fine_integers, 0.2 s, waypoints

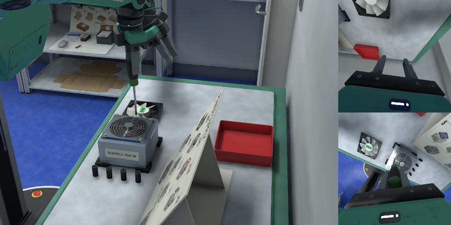R 511 -80 273, 1 0 -100, 62 -79 1, 29. L 563 182 202, 57 -5 -82, 8 100 0, 50. Base. Camera 859 -1146 795, -19 84 -52, 98 22 0
51084,-8026,27293,29686,10224,163,2888,56342,18221,20169,974,25326,-364,5001,0,0,0

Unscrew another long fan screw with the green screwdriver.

52073,-7942,27411,31236,3698,93,5,56362,18238,20168,974,25327,-368,5001,0,9,0
